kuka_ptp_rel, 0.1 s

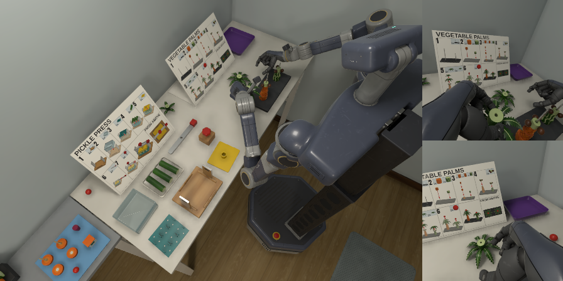R joints 55 95 -123 95 28 -6 126, 568 -172 136, 14 67 -73, 98 -21 0, 32, tips 15 14 124, 15 80 125, 6 43 74, -10 40 66, -21 39 60. L joints 29 20 -44 119 29 -75 52, 474 21 206, 9 -73 -68, -99 -12 0, 16, tips 15 -25 124, 15 -66 126, 7 -45 62, -10 -43 56, -22 -42 51. Torso joints 638. Base. Camera -77 639 1170, 40 -28 -87, -63 -78 -3

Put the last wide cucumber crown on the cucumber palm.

R: PTP_REL {A1 -4.98, A2 0.11, A3 -3.86, A4 -7.61, A5 0.67, A6 7.91, A7 0.93}
R: GRIP(31.9)
L: PTP_REL {A1 -3.38, A2 4.54, A3 0.54, A4 -1.21, A5 0.78, A6 -1.21, A7 3.39}
L: GRIP(0.9)
